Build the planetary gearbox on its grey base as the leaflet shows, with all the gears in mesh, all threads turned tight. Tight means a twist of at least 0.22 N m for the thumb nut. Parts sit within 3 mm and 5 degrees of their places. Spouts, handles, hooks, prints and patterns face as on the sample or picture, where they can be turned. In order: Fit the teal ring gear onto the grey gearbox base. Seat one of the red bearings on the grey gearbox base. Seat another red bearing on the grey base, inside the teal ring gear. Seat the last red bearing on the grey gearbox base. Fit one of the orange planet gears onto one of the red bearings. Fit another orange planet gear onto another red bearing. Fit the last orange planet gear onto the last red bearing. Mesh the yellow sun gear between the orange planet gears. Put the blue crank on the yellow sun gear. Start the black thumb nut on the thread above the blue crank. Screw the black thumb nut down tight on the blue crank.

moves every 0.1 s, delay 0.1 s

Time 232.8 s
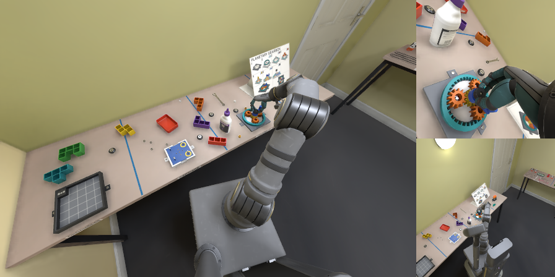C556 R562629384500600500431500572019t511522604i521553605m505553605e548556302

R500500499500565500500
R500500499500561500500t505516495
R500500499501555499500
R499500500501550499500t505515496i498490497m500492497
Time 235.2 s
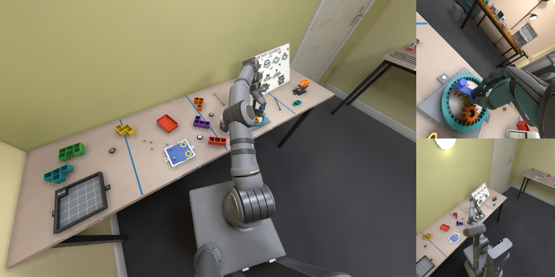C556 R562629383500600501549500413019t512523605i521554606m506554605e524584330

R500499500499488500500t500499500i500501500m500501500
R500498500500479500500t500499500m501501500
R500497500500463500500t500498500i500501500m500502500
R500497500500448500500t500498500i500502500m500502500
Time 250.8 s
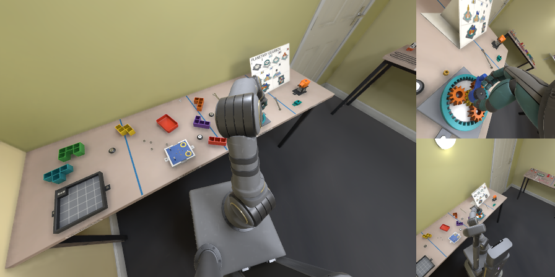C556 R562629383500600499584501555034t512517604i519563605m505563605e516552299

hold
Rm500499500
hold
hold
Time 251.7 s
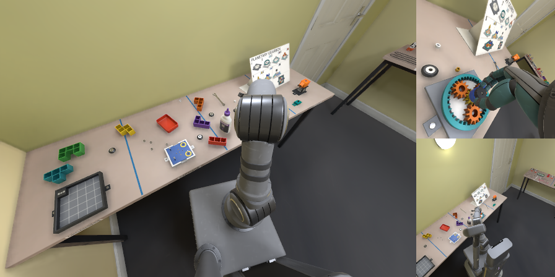C556 R562629383500600500564500576022t513522605i520556605m505557606e523549295

Rt500507498i500497499m500496498
Rt502522492i498490496m499489495
Rt504533484i497483493m499483492
R500500501500501500500t503527489i498486496m500487495
R501500501500507500500i498487496
R501499501500512500500
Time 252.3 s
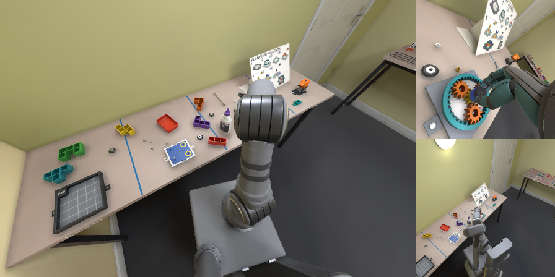C556 R562629383500600500565500576018t513524604i520555605m505555605e523549295

R500500501500512500500t503530486i498485494m499485493
R501500500500509500500t505533483i498483493m499483492
R501500500t506536481i497482493m499481491
hold
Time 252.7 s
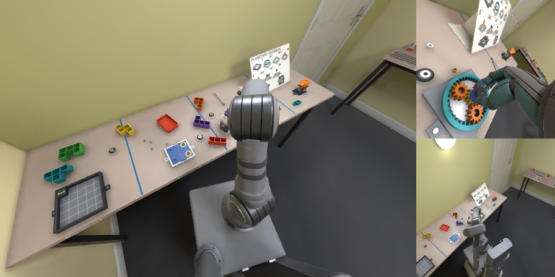C556 R562629383500600500574500568018t511524604i521554605m506556605e520550296

hold
Rt507536480
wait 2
R500499501500514500500
R500499501500527500500
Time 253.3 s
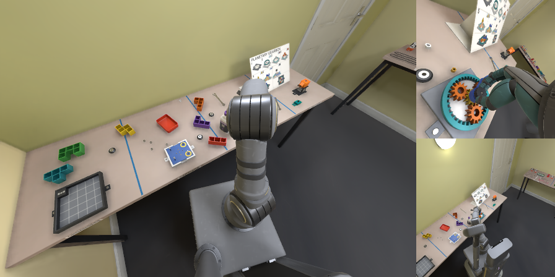C556 R562629383500600500575500567018t512524604i521554605m509556605e519551297

R500499501500538500500
R500499500500542500500t510536480m495480490
R501499499500544500500
R501499498499542500500t516536481
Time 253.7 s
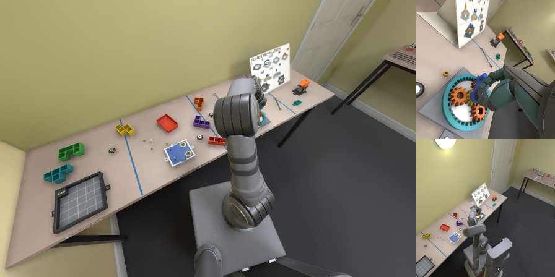C556 R562629384500600501594500533016t504525603i521552605m508556605e511557304

R501499497499531500500
Rt521535480m497479489
R499499499500507500500
Rt522535481i496483493m499482491
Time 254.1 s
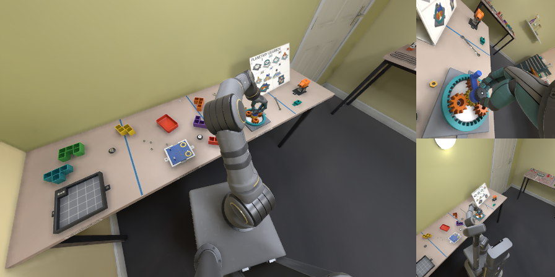C556 R562629383500600500600500502013t503527602i521553605m502553604e508562309

Ri495480491m503488494
hold
R501499501500508500500
R500499504500521500500
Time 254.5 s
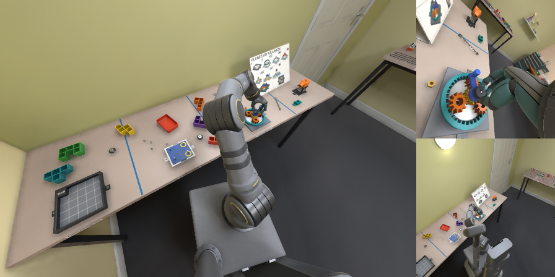C556 R562629383500600500600500500012t506528602i519556605m502550603e508562310

R500499504500526500500t520533480i498477490
R500499504500520500500
Rt510530483i502481493m501492496
hold
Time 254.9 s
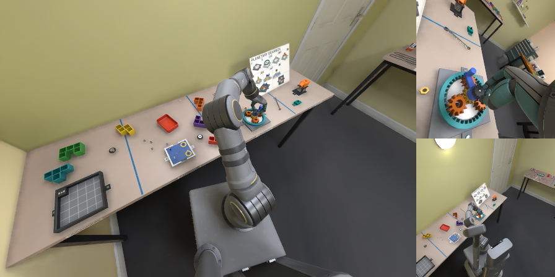C556 R562629382500600500597500477004t508531602i513554604m504543599e508567315

hold
Rt510526485i500478491m500492497
Rt510526486i498479492
R500501507501498500500t509517493i496485495m501497500
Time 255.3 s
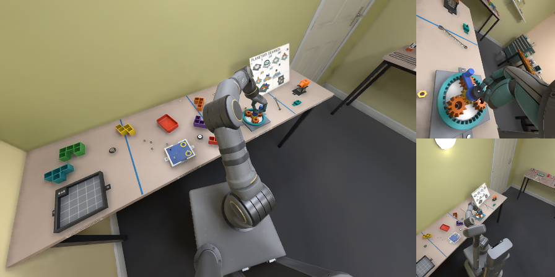C556 R562629382500600500597500475000t506536600i524554605m503543600e508567315

R499502506501496500500t508497502i496498499m502509503
R500502506501491500500t506482504i500507500m502518504
R500501507501485500500t506478504i500508500m501520505
R502501507500477500500t508475504i500507500m501522505
